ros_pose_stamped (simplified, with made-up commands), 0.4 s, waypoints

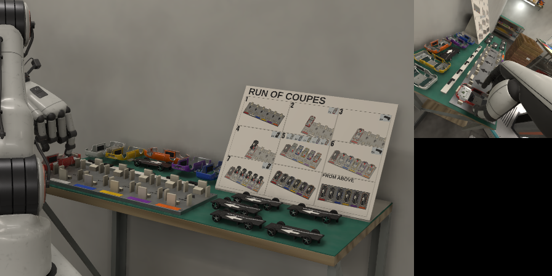R 317 508 63, 18 10 -98, 49 -87 0, 37, tips 21 26 176, 21 107 178, 9 62 102, -14 57 88, -31 57 79. Base. Camera -260 -1224 497, 51 83 -21, 86 -51 5
pose: {position: {x: 0.3175, y: 0.5076, z: 0.0631}, orientation: {x: -0.962, y: -0.251, z: -0.100, w: 0.024}}
gripper: {position: 0.0368}
thumb: {thumb_x: 0.0215, thumb_y: 0.0260, thumb_z: 0.1765}
index: {index_x: 0.0214, index_y: 0.1068, index_z: 0.1780}
middle: {middle_x: 0.0090, middle_y: 0.0615, middle_z: 0.1016}
ring: {ring_x: -0.0142, ring_y: 0.0570, ring_z: 0.0884}
little: {little_x: -0.0310, little_y: 0.0571, little_z: 0.0791}
base: {forward: 0.0000, left: 0.0000, turn_left: 0.000}

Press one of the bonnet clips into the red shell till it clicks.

pose: {position: {x: 0.3197, y: 0.5084, z: 0.0639}, orientation: {x: -0.962, y: -0.252, z: -0.100, w: 0.023}}
gripper: {position: 0.0355}
thumb: {thumb_x: 0.0212, thumb_y: 0.0288, thumb_z: 0.1765}
index: {index_x: 0.0214, index_y: 0.1045, index_z: 0.1780}
middle: {middle_x: 0.0090, middle_y: 0.0617, middle_z: 0.1050}
ring: {ring_x: -0.0141, ring_y: 0.0576, ring_z: 0.0935}
little: {little_x: -0.0303, little_y: 0.0564, little_z: 0.0833}
base: {forward: 0.0001, left: 0.0000, turn_left: 0.000}
